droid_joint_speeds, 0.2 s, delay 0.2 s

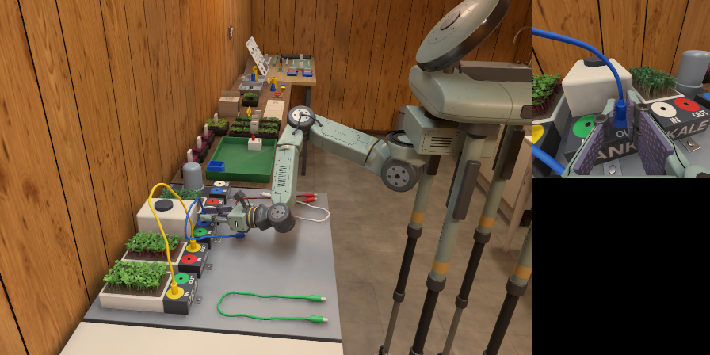R joints 29 106 -115 122 -162 96 123, 822 105 73, 95 -26 -20, -27 -96 -1, 14. Torso joints 618. Base. Camera 560 1157 751, 7 -89 -45, -100 -9 2

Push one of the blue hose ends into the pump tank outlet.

[-0.01, -0.01, -0.03, 0.01, -0.05, 0.02, 0.02, 0.72, 0.002, 0.000, 0.000, 0.00]
